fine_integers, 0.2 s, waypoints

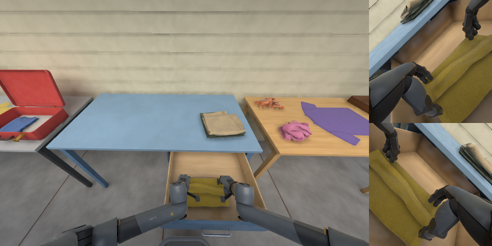R 396 -227 725, -10 -2 -99, 98 15 -10, 69, tips 16 4 124, 27 89 125, 6 89 125, -16 88 121. L 404 -8 723, -9 1 -100, -98 20 9, 69, tips 17 -3 124, 27 -89 125, 6 -89 124, -16 -88 122. Base. Head 0 43. Camera 133 0 1506, 73 0 -68, 0 -100 0
39551,-22669,72507,-20041,-23305,1215,6863,1649,366,12376,2741,8893,12462,560,8863,12471,-1629,8824,12101,40372,-772,72307,19512,-23783,-940,6941,1664,-330,12352,2743,-8916,12474,560,-8925,12442,-1629,-8835,12153,0,0,0,-3,7499

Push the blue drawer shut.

39278,-22693,72604,-19993,-23252,1283,6809,1655,387,12382,2715,8951,12452,560,8917,12469,-1600,8925,12099,40179,-828,72492,19402,-23776,-1045,6829,1645,-369,12362,2709,-8882,12432,560,-8972,12440,-1631,-8876,12153,1,0,-4,-6,7501
